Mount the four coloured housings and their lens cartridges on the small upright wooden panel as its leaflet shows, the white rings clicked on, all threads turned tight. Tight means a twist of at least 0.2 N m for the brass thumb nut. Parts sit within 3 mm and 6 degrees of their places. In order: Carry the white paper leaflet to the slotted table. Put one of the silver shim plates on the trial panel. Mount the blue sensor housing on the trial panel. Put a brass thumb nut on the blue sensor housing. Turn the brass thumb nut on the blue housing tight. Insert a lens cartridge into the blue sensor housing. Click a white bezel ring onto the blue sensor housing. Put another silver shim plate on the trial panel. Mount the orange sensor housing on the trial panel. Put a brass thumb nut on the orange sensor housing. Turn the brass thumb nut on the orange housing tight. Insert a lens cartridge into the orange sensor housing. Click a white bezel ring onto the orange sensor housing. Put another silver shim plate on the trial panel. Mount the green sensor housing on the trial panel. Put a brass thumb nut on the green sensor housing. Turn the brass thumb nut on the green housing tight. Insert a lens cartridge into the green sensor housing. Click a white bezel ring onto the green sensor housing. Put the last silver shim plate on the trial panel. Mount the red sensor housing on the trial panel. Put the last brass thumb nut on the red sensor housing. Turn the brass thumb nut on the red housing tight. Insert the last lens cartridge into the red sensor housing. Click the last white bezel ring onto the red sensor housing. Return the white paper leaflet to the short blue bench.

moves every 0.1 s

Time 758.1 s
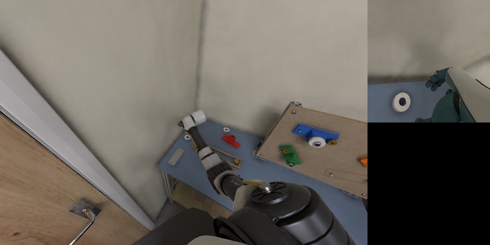C542 R509650406507600505468498595062t515508624i523585625m506586626r490540566l479539559e534616305 E470542

R488513498495507507500
R492511498497504504500
R496504498
hold
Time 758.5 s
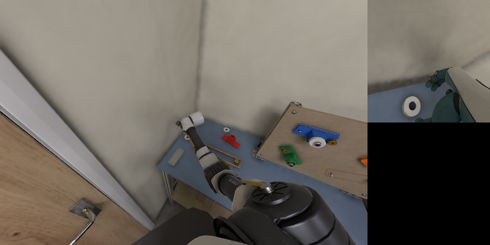C542 R505654405500600500475500597062t515508624i523585625m506586626r490540566l479539559e532615305 E470542

hold
hold
hold
R499515500
R498531501
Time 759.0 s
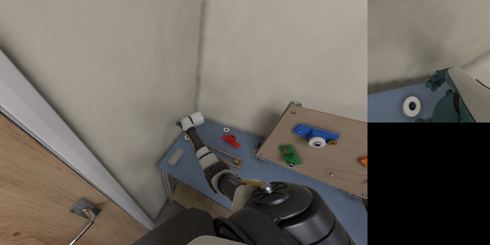C542 R505655406500600500475500597062t515508624i523585625m506586626r490540566l479539559e532615305 E470542

R498539501
R499533500501500500500
R500523499
R500514498
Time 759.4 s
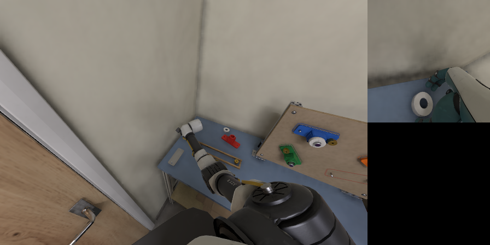C542 R505669406500600500474500597062t515508624i523585625m506586626r490540566l479539559e529616305 E470542

R500505499
hold
hold
hold
Rt500506500i500494500m500495500
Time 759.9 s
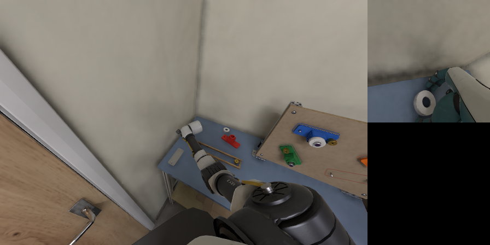C542 R505671406500600500474500597062t515508624i523585625m506586626r490540566l479539559e529616305 E470542

hold
Rt500506500i500495500m500495500
Rt500504500i500495500m500495500
Rt500504500i500495500m500495500
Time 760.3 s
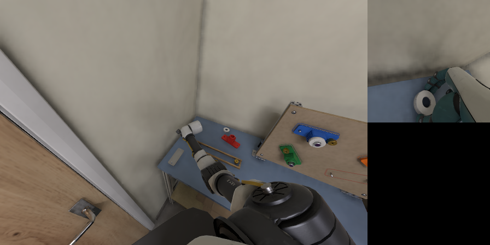C542 R505671406500600500474500597048t515515624i523577625m506579626r490540566l479539559e529616305 E470542

Rt500504500i500495500m500495500
Rt500504500i500496500m500494500
Rt500499500i500501500m500494500
Rt500501500i501500500m500499499
Rt501515498i500494499m500494498r500500499l500501499
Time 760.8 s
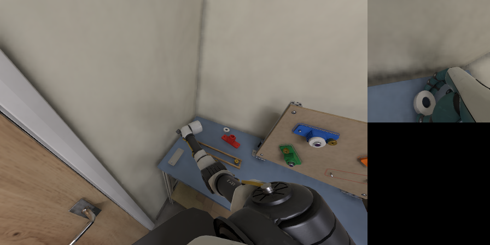C542 R505671406500600500474500597044t515515624i524575625m506573626r490540566l479539559e529616305 E470542

Rt502530493i499486498m500489496r500500497l500500498
Rt503537488i498482496m500483494l501500497
Rr500500497l501501497
Rt503536488i497480495m499480493r500500497l501501497
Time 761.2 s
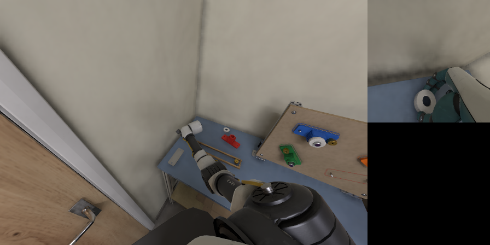C542 R505671406500600500474500597039t515520624i524574625m506574625r490540562l479539556e529616305 E470542

Rr500500497
Rr500500497l500500498
hold
R500496498r500501497l500500498
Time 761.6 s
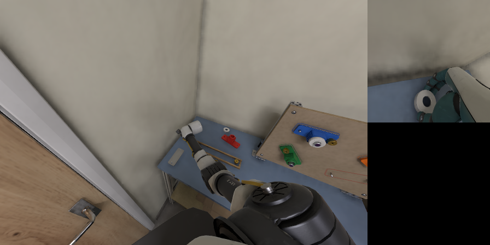C542 R505671406500600500474500597039t515520624i524573625m505573625r490540559l479540553e529616305 E470542

R500485498
R500473498501499501500
R500470498505498503500r499501499l500501499
R500477496510496505500
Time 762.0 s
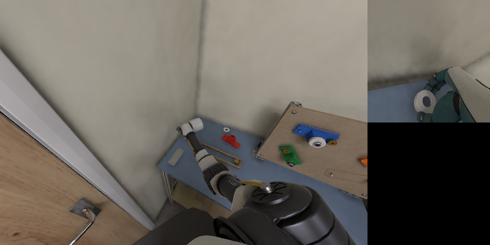C542 R505664406499600503473497596039t515520624i524573625m505573625r490541557l479540552e532617304 E470542

R500484493514495506500
R500485491516494508500m500482494r500502499l500501499
R501486489516494509500
R502486489516494509500
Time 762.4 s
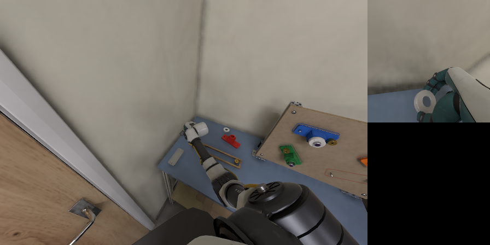C542 R505658404488597522468476591039t515520624i523573625m505573625r490543556l478542551e541622295 E470542

R503486488516494509500
R504485486517494510500
R506485484517494511500
R508485483516494511500
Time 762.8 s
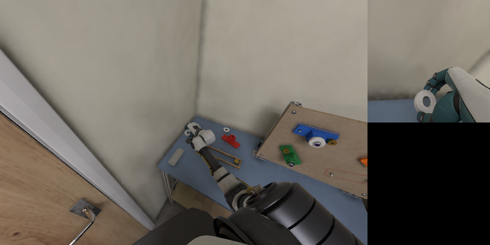C542 R506652400474587541466452581039t515520624i523573625m505573625r490543556l478542551e552624285 E470542

R510485481515494511500
R513485479515494511500
R516486476515495512500
R518486475514497513500
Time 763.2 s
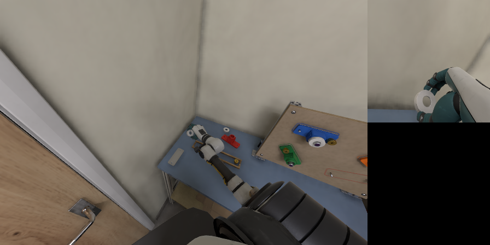C542 R510646393458572555469432566039t515520624i523573625m505573625r490543556l478542550e566622277 E470542

R521488474513498513500
R522488474512499513500
R524489472511499514500t502536487
R528488468510501515500
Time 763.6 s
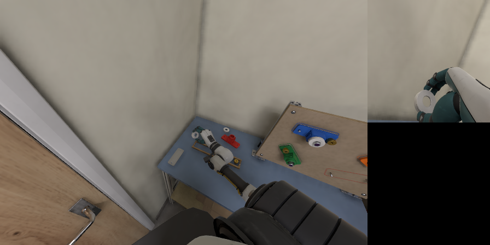C542 R518642384446554564481417553038t515520624i523573625m505573625r490543556l478542550e577618268 E470542

R533489465510503516500
R536489464509505517500
R536491465507507517500
R536493467506508517500
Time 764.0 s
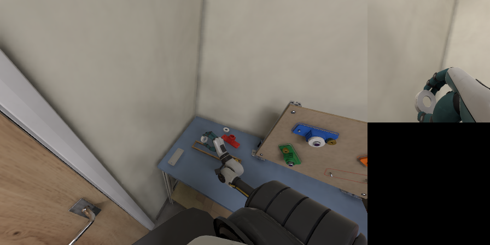C542 R532637370440533573503410543038t514520624i523573625m505573625r490543556l478542550e587611259 E470542

R534495469505510516500
R532496471504511516500
R531496473503513516500
R530498476502513515500
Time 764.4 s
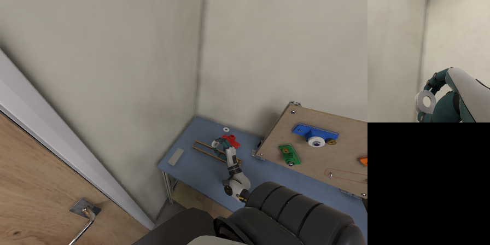C542 R546635359446516583529411536038t514520624i523573625m505574625r490543556l478542550e591607251 E470542

R529498477502514514500
R528499478501514514500
R529499479501515514500
R530499481500515513500
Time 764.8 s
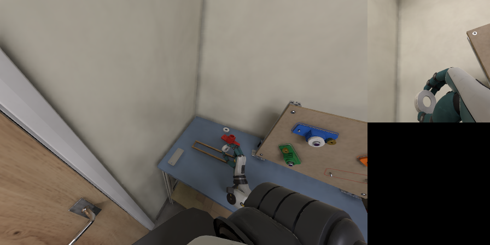C542 R558634351461505592551418527038t514520624i523573625m505574625r490543556l478542550e592605244 E470542

R532500483499516512500
R532500486498516512500
R531501491498516511500
R528502499498516511500
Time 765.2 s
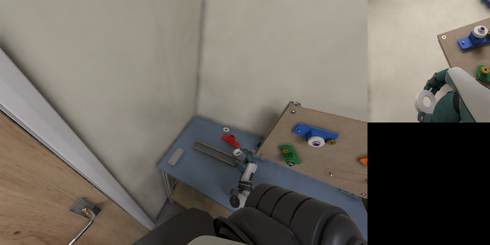C542 R572635345480502598568428515038t514520624i523573625m505574625r490543556l478542550e595602242 E470542

R522503507499516512500
R514503515500515513500
R507503520501514513500
R502503525502514514500
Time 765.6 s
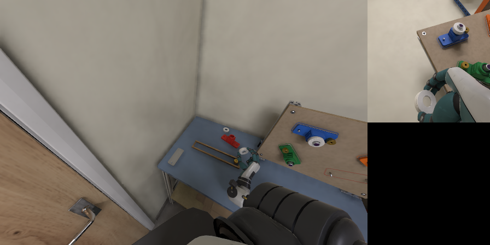C542 R580636349500501600581441500038t514520624i523573625m505574625r490543556l478542550e594605248 E470542

R499503522502511512500
R498501514501507507500
hold
hold
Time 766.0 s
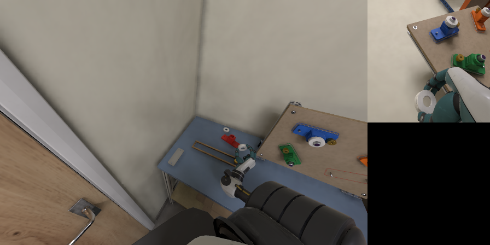C542 R581638355511500599586450490038t514520624i523573625m505574625r490543556l478542550e589609253 E470542

R499498499
hold
B500500493
B500500478
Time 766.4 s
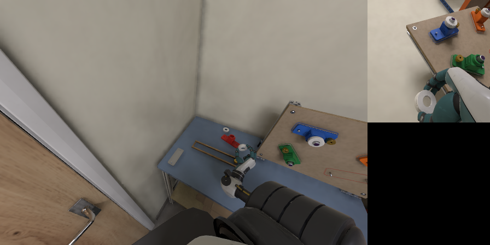C542 R581637355511500599586450491038t514520624i523573625m505574625r490543556l478542550e589609253 E470542

B501501462
B501501448
B500501437
B500501431
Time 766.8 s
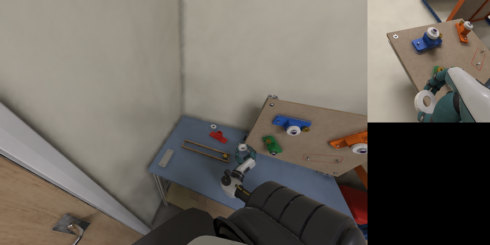C542 R581637355511500599586450491038t514520624i523573625m505574625r490543556l478542550e590609253 E470542

B501501429
B501501432
Rt505536488 B500501439
B500501449
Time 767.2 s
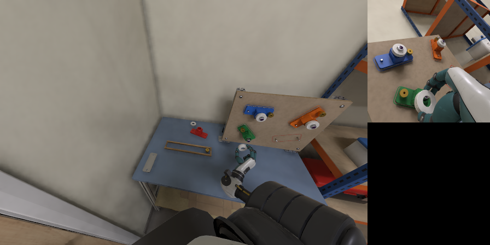C542 R581637355511500599586450491038t514520624i523573625m505573625r490543556l478542550e589609253 E470542

B500501464
B500500481
hold
hold
